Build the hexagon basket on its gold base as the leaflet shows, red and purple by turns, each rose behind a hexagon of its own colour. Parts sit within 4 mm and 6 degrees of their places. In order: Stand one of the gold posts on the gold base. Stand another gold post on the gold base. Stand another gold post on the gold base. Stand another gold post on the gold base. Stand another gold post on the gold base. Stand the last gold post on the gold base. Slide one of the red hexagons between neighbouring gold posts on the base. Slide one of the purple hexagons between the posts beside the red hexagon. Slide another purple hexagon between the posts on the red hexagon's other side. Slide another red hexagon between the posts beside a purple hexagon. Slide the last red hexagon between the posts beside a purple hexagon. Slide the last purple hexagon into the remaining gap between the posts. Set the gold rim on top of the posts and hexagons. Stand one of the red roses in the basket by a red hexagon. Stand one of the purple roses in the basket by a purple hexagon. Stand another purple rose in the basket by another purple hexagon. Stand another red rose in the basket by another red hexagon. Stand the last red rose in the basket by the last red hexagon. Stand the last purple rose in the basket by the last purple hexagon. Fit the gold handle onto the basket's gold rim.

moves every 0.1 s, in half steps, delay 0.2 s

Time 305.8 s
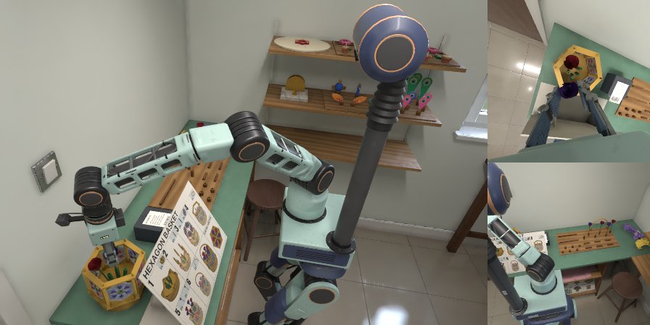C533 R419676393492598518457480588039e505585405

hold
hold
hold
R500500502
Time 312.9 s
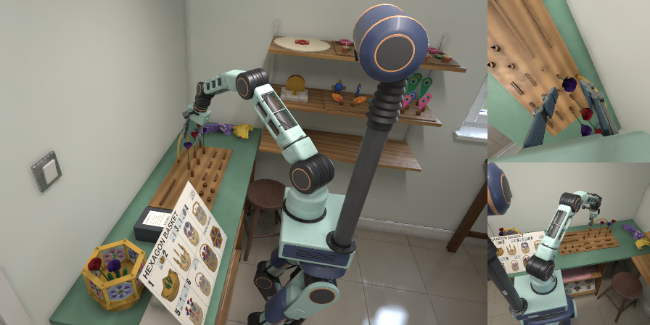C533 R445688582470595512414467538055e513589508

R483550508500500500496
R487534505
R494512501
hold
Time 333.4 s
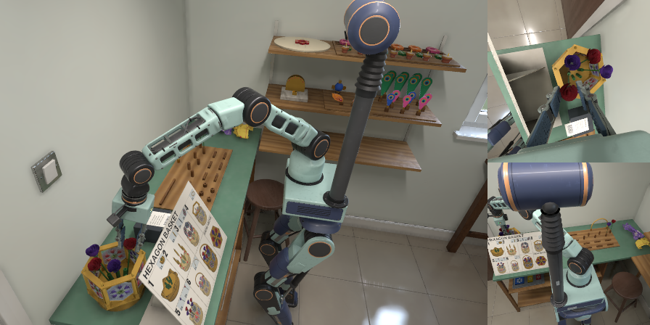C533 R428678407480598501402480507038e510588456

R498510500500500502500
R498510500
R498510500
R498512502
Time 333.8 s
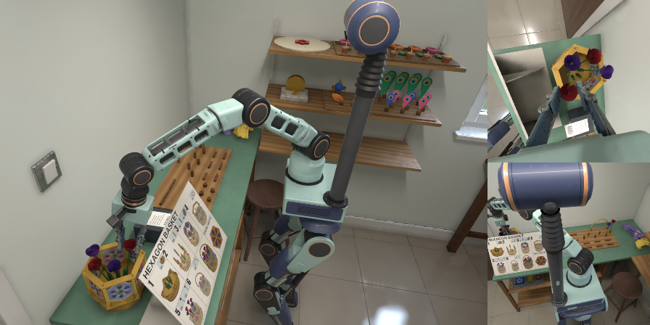C533 R427680407480598501402480507038e510588456

R498512500
R498512500
R498512500
R498512500
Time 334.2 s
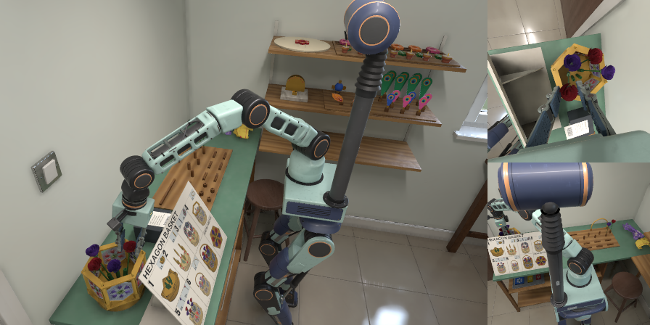C533 R427683407480598501402480507038e509589455

R498510500
R498510500
R498510500
R496512501
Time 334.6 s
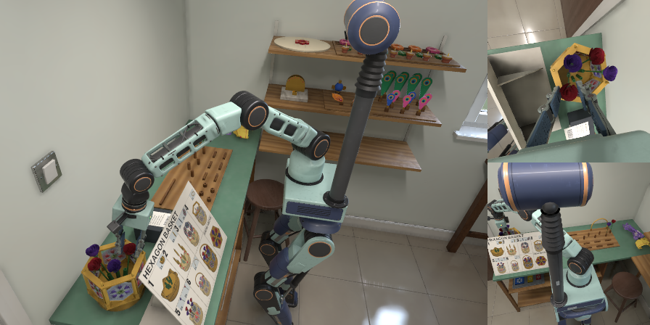C533 R426685407480598501402480507038e508590455

R496512501
R498512500
R498510500
hold
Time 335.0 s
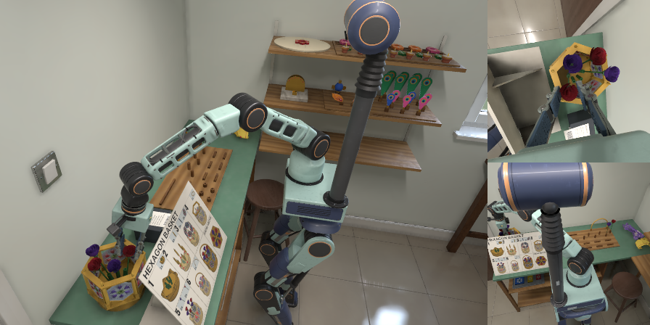C533 R425688408480598501402480507038e507592455

R500502500
hold
hold
R500504498500500500518
hold
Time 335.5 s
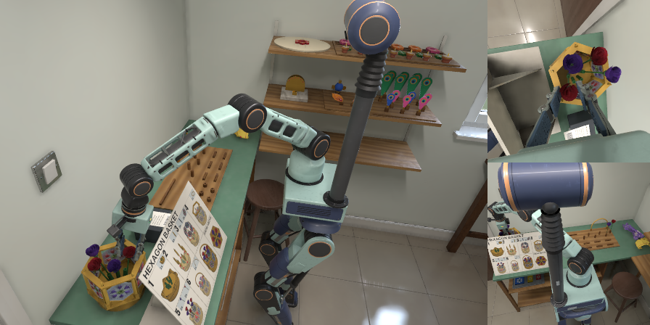C533 R425688408480598501402480507038e507592455

hold
R500498500
hold
hold
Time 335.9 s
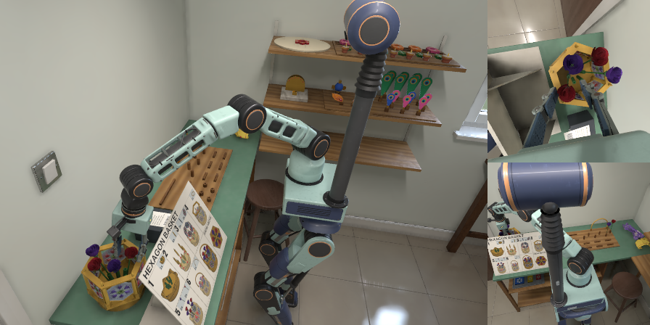C533 R425689407480598501402480507056e507592455

hold
R506468501
R510438506
R495442544500502500500
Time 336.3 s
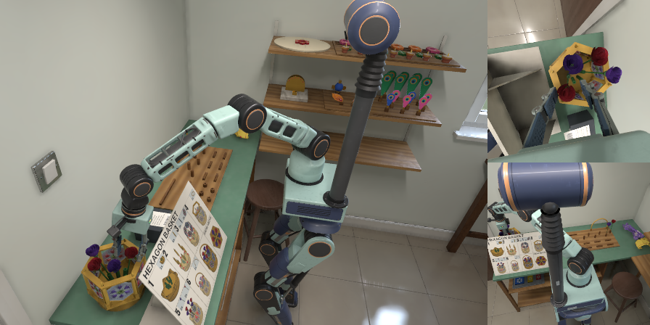C533 R426687407480598501402480507056e508591455

R474470588500506500500
R459490613498514502500
R458498618498520502500
R461502621499524504500
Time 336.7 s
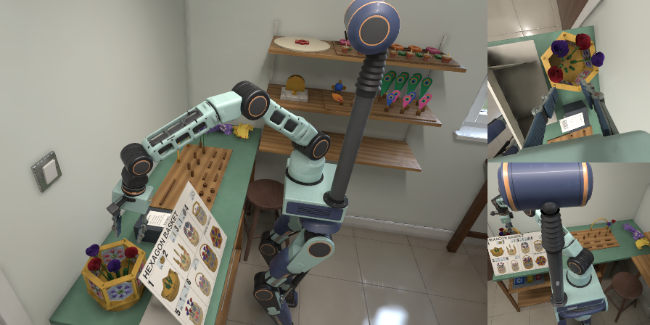C533 R421678423478598501403478512056e509583464

R463506623497526507500e498482537
R468504626497530507500
R472504625497532507500
R476504624497534507500
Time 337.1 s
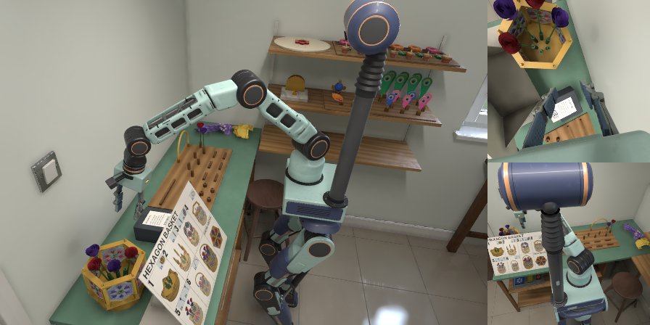C533 R413679450475597504408475531056e508579473

R479504627497536507500
R483504629498538509500
R487504626498538509500
R493504624498540509500
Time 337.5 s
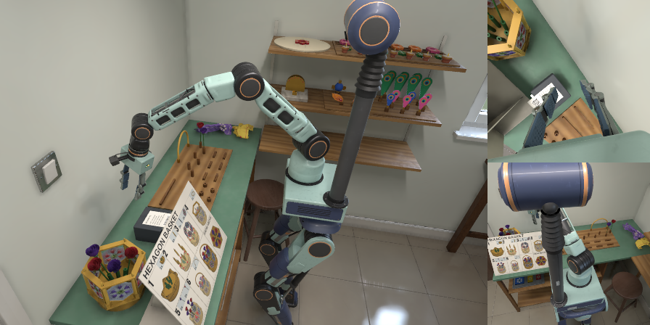C533 R408680477472595509422472555056e507577481

R496504630496542509500
R499504627496542509500
R504504630498542509500
R509504625498542509500
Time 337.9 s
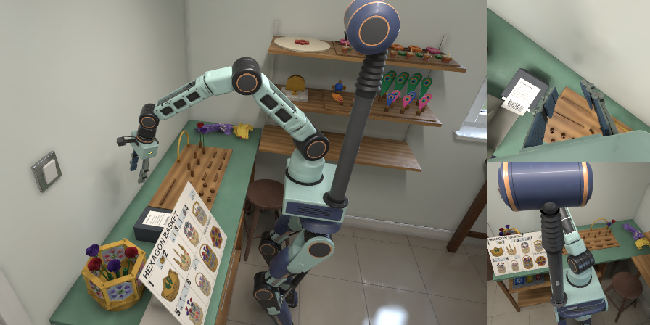C533 R407681505469594515444469577056e506576489

R514504628498544511500e495502522
R518504627496544511500e493504522
R521504624496542509500
R526504627498542509500
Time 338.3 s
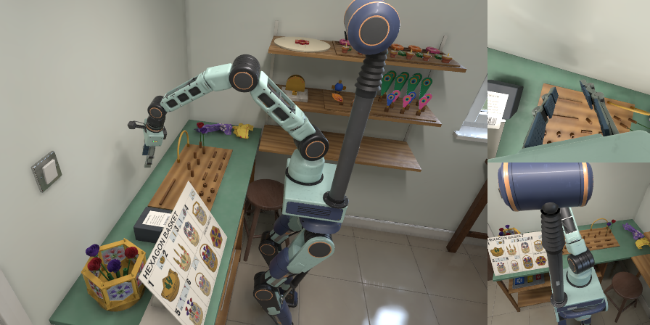C533 R410682532469592523474469592056e505576495

R531506624498542509500
R535504621498540509500
R539504622498540509500
R543504620496538509500
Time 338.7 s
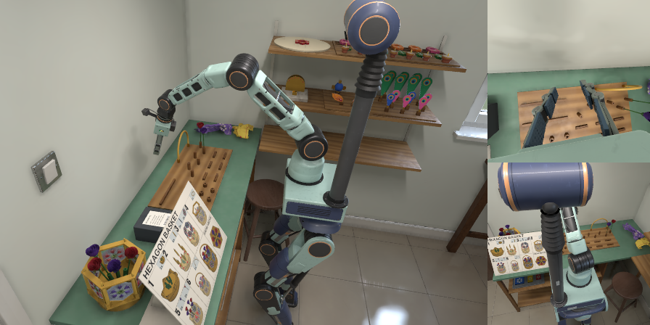C533 R416683560471591530506471595056e504577503

R547504619498536509500
R550504616498534509500
R554504617497534507500
R558504616497532507500
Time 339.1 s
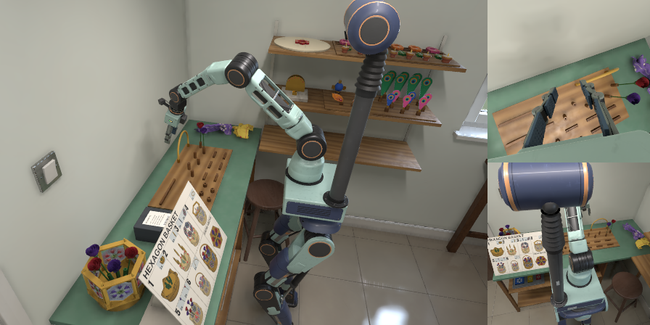C533 R426684585474590535534475591056e503579513

R559504610499528506500
R562502607499524506500e505512550
R565504609499522504500
R563504599498516502500
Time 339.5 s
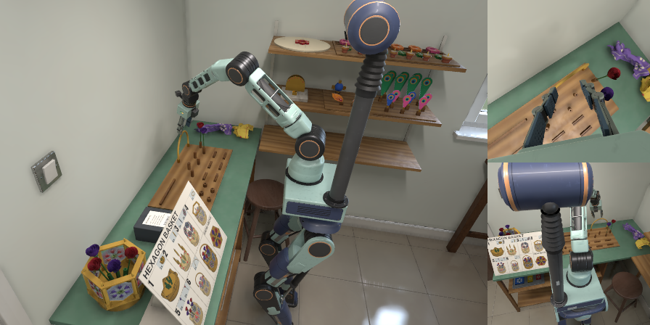C533 R438685610478590538554479581056e504582525

R555504584500510502500
R548506567500504502500
R534510554
R518516537
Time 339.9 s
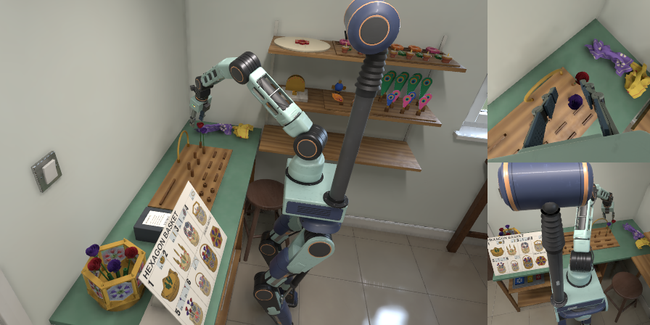C533 R450686629480590539561480577056e507584536

R505518521
R499512506
R500504502
hold
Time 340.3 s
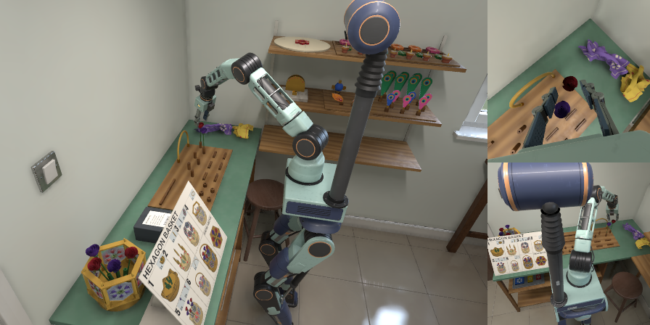C533 R453689635480590539561480577056e508587541

hold
R494524510
R488546521500500500496
R490544521
R496522511
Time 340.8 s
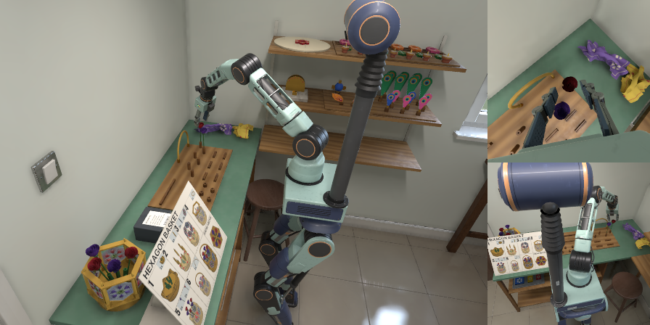C533 R452693636480590539561480577056e507591544

R498506502
hold
hold
R500500500500500500480
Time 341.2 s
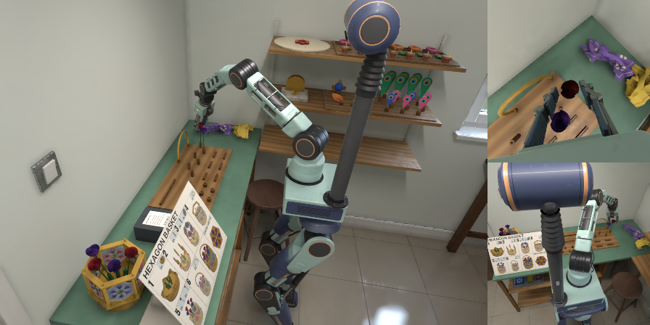C533 R451697638480590539561480577052e506594545

hold
hold
hold
hold
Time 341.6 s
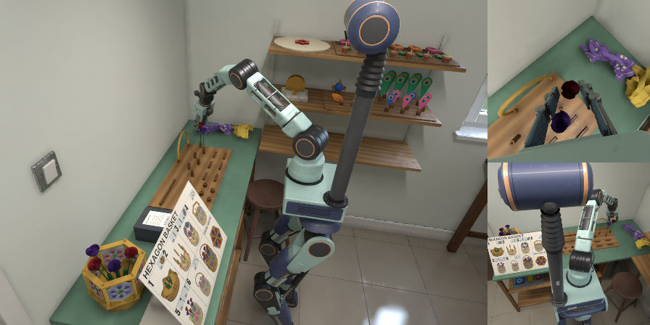C533 R451697638480590539561480577039e506594545

hold
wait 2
R500482500
R500460500
R500438498
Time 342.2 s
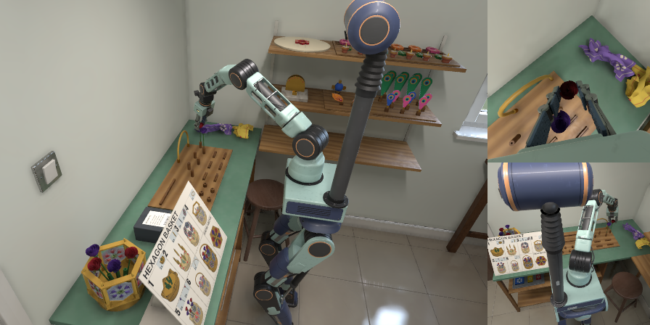C533 R451697638480590539561480577038e506593545

R498426492
R490432455
R479446414500498500500
R471462388500492498500
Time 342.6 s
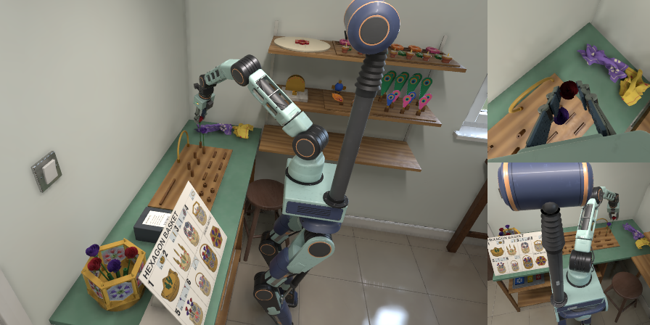C533 R450683637480590539561480577038e509585540

R469472378498490498500
R470476373496488499500
R471476375496484499500
R469476376494482499500e521464436
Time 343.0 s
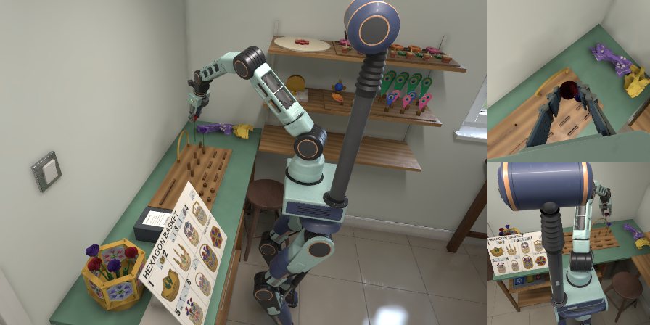C533 R444675612477590538557481580038e511574523

R469478378494482499500e522470440
R469478376496482499500
R471476377496480501500
R469476376494480501500
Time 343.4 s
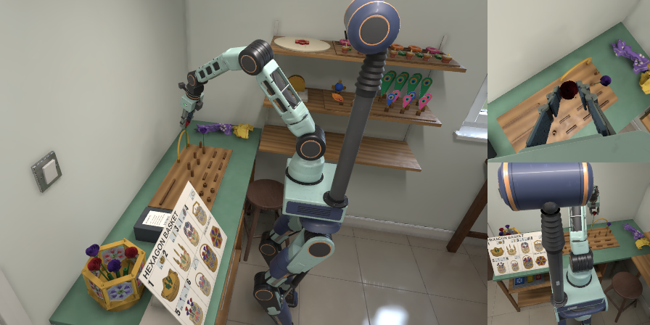C533 R438670585473591532545483587038e517566509

R469476376494478499500
R468476374494478499500
R471476375496478499500
R471476375496476501500
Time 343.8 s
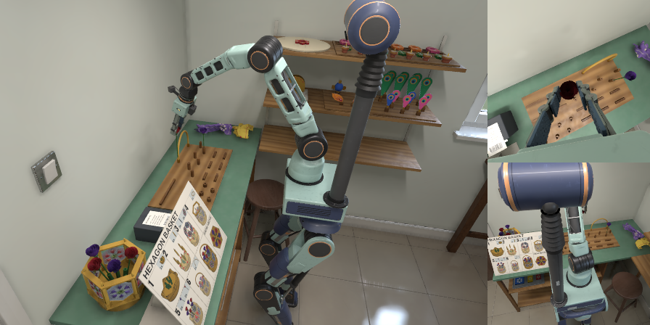C533 R432665558468591524531486594038e523561501

R469476378494476501500
R469476376494476499500
R469476378494476499500
R468476374494476501500
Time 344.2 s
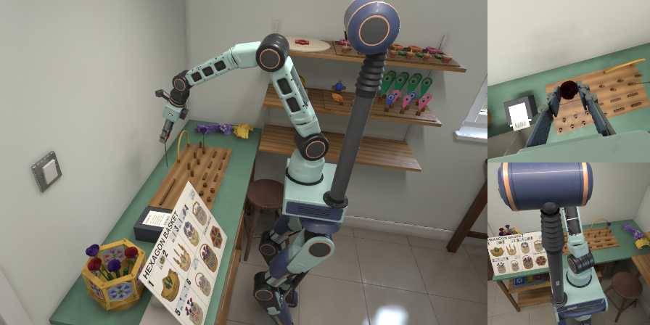C533 R426659531464592516514489598038e527559495

R471476375494476501500
R471474375494476501500
R469476376494476501500
R469476376494478501500
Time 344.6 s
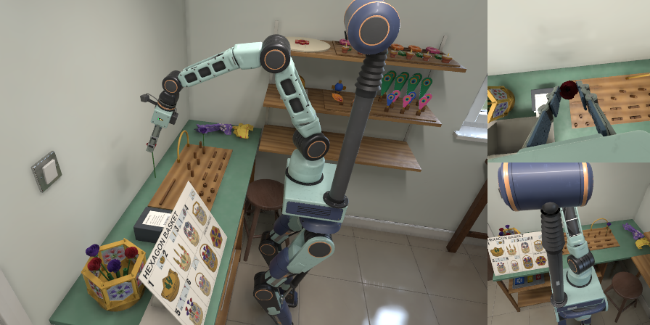C533 R419654504462592506497492600038e528559491

R471476375496478501500e483514467
R471476377496478501500
R471478377494480501500
R469482376494480501500
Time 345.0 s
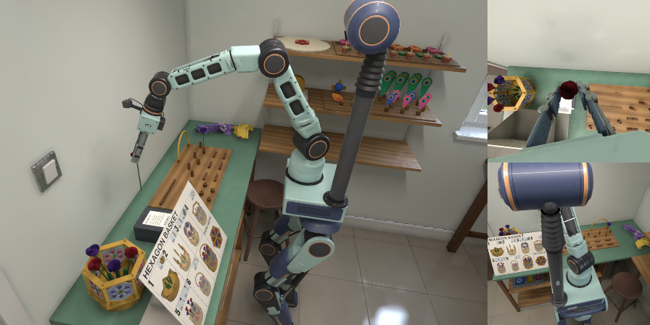C533 R413648477462592496480495598038e524562484

R471492375496482501500
R475512375496484501500
R480536380497484503500
R486564397497486503500
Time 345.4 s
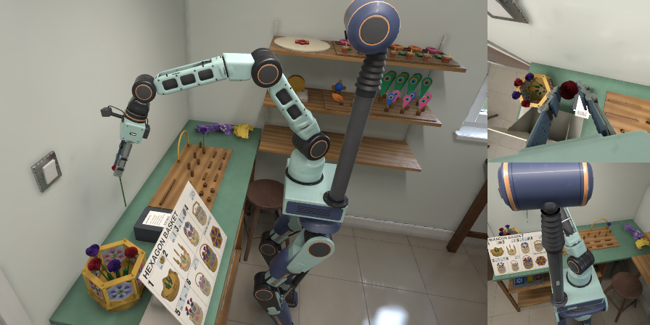C533 R407645450463592488466498594038e516570477

R491584414496488501500
R498592435496490501500
R502592454
R506578472
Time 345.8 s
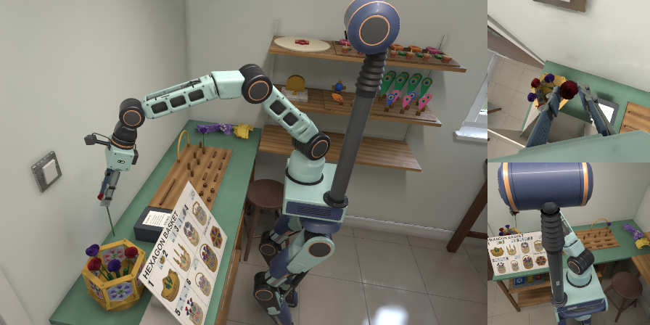C533 R405660428464592483457500590038e510579469

R505564485
R502546491
R503530495
R503514497
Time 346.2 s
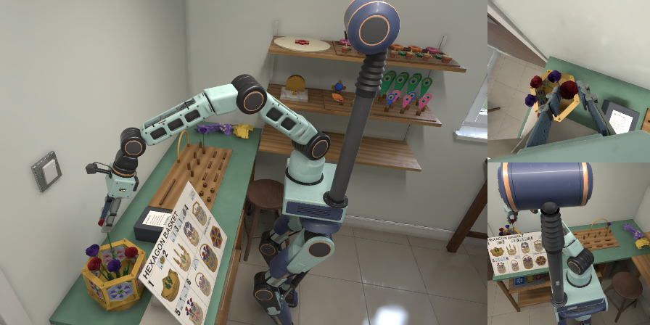C533 R405676423464592482456500590038e507583466

hold
hold
hold
hold
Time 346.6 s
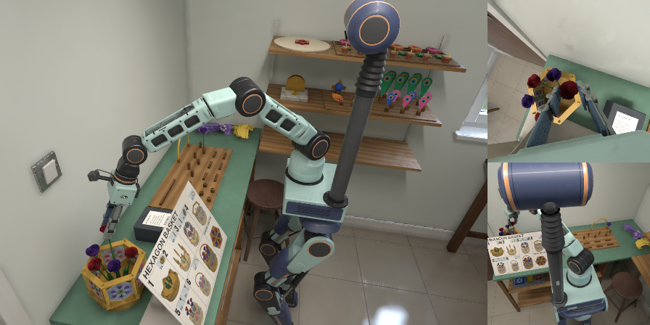C533 R406679422464591482456501590038e507584465

R500504500
R500508500
R502510498
R502510498
R502512498e502504491
R502512498
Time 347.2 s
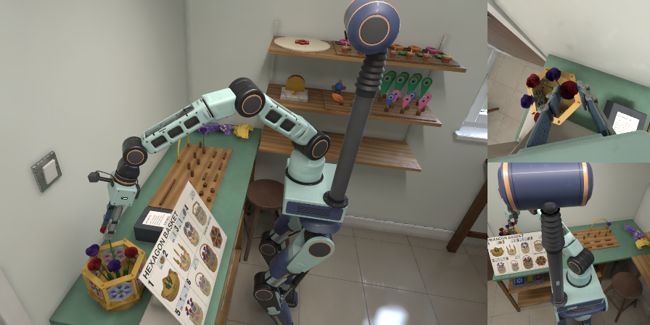C533 R406680422464591482456501590038e507584465

R502512498
R502510498
R502510498
R502510498
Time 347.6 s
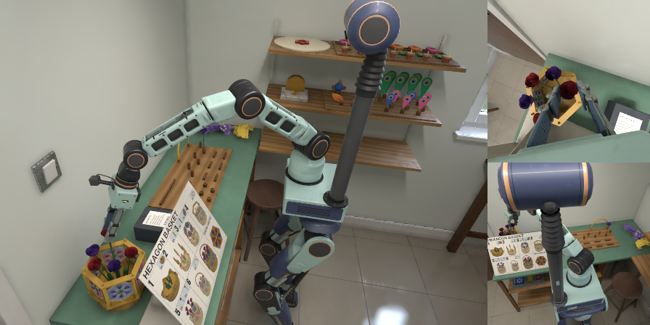C533 R406683421464591482456501590038e507585464

R502512500
R500512500
R500512498
R500512498
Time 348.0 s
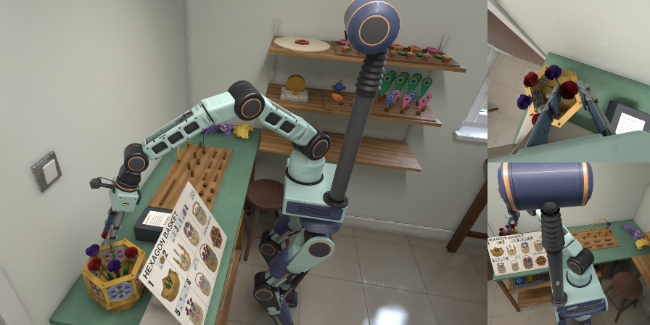C533 R407685421464592482456501590038e506586463

R502512498
R502510498
R502510498
hold
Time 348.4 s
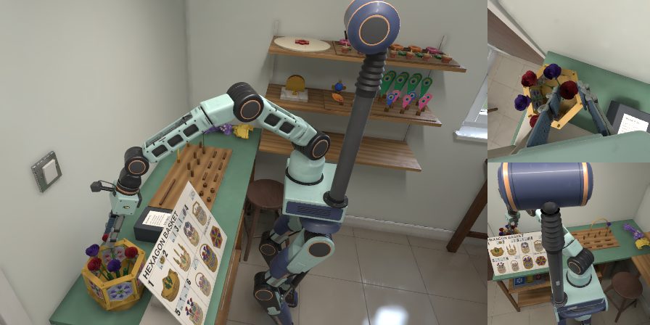C533 R407688420464591482456501590038e506587463

hold
R500504500500500500518
hold
hold
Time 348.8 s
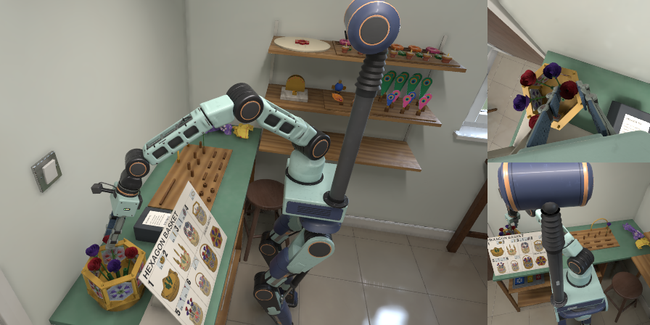C533 R407689420464591482456501590038e506587463

hold
hold
R500498500
hold
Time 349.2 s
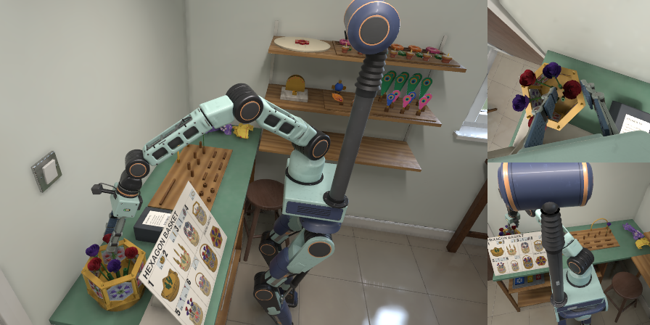C533 R407689420464591482456501590056e505588463

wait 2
R511470506
R525444519
R533446558
R536470599502500498500
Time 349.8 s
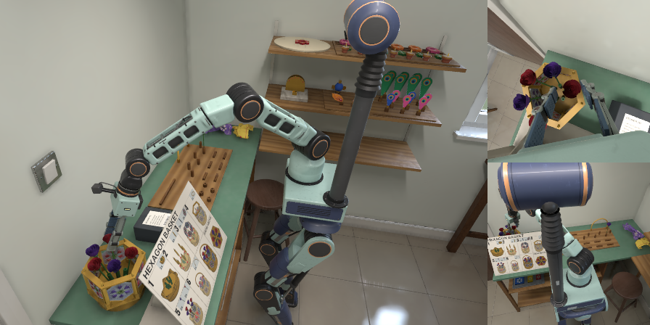C533 R408685421464591482456501590056e509583464

R533490622503500495500
R532500628503500493500
R532506626505502493500
R531506632505502493500
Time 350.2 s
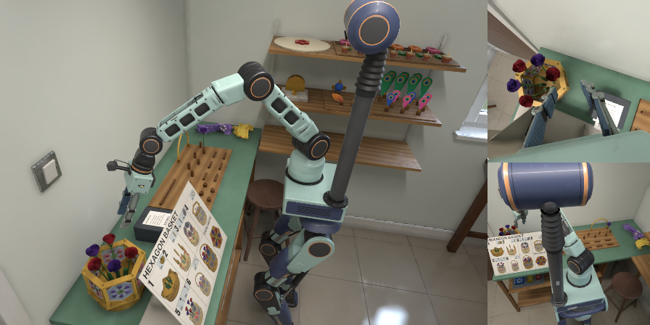C533 R416679442464592483456500590056e514571478

R531504630507502492500
R531504632506502490500e512484545
R531504630506502490500
R530506629506502490500
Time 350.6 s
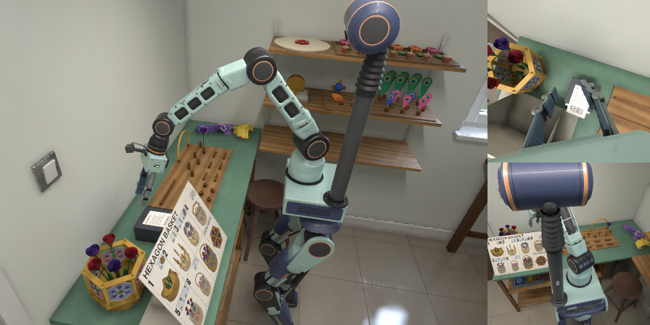C533 R422680470468594486457499590056e517566490

R531504630508502490500
R533504630508504490500
R532504628508504490500
R531504630508504490500
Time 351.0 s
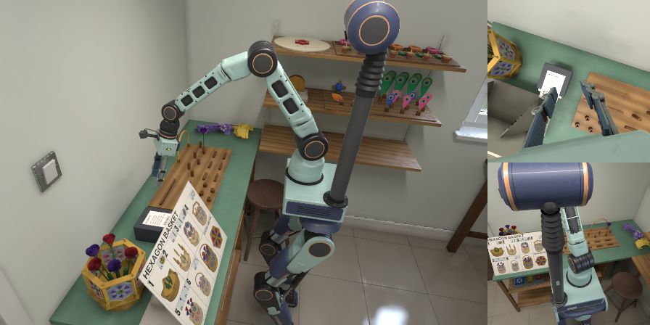C533 R429681499474596491458498591056e519564500

R531504630506502490500
R531504630507502492500
R530504629508504492500
R532504628508504490500
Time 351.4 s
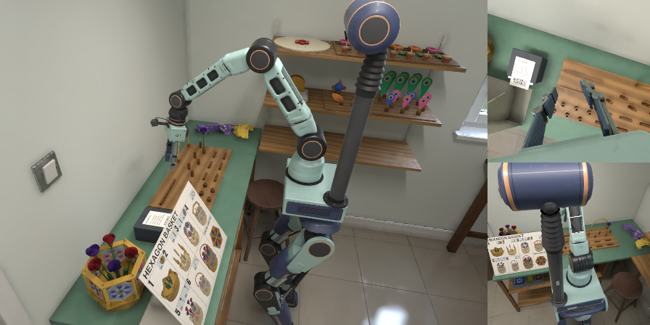C533 R435681527481598496460496592056e519565510

R531504630508502490500
R531504630507502492500e484522540
R530504629507502492500
R530504629507502492500
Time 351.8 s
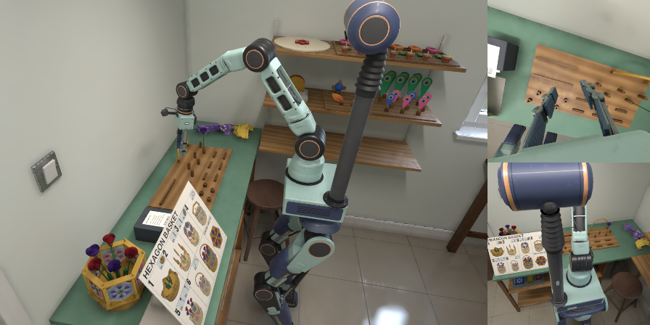C533 R442682555487599501462494592056e516569519

R530504629507502494500
R532504628507504494500
R530504629505502495500
R530504627505502495500
